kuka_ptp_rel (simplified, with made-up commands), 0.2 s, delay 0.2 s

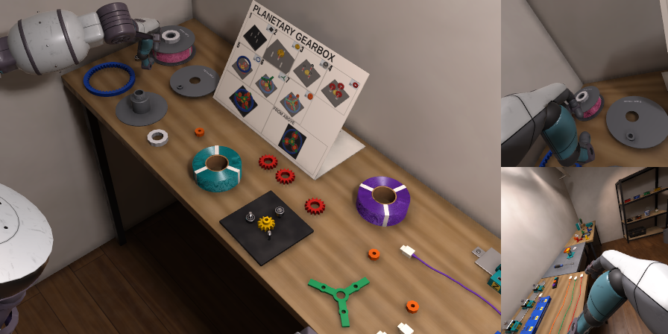R joints 20 104 34 138 -127 90 -27, 646 -413 274, 77 14 -62, 16 -99 -2, 119, tips 21 -14 152, 30 130 154, 6 130 155. L joints 132 96 -90 99 51 -73 65, 630 804 92, 11 10 -99, -54 -83 -14, 19, tips 24 -31 134, 25 -85 135, 9 -55 93. Torso joints 291. Base. Camera 318 -625 1143, 27 63 -72, 92 -39 0

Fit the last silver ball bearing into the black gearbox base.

L: PTP_REL {A1 -1.48, A2 -1.76, A3 0.66, A4 -6.44, A5 0.08, A6 -1.60, A7 2.89}
L: GRIP(18.5)
